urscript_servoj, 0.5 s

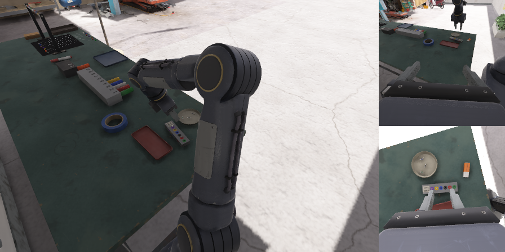R joints 30 15 12 92 -48 74 108, 388 -493 134, -14 -37 -92, -93 37 0, 40. L joints -5 8 -6 113 56 60 62, 420 69 237, 20 -89 -40, -98 -18 -10, 110. Torso joints 452. Camera 18 -68 629, 40 -58 -70, -82 -57 0
servoj([0.5264, 0.2586, 0.2044, 1.6071, -0.8306, 1.2931, 1.8878]) # right
rq_move(163) # right
servoj([-0.0796, 0.1324, -0.1120, 1.9710, 0.9731, 1.0497, 1.0889]) # left
rq_move(0) # left
set_torso([0.452])

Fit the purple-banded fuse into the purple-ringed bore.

servoj([0.5252, 0.2545, 0.2048, 1.6113, -0.8287, 1.2968, 1.8888]) # right
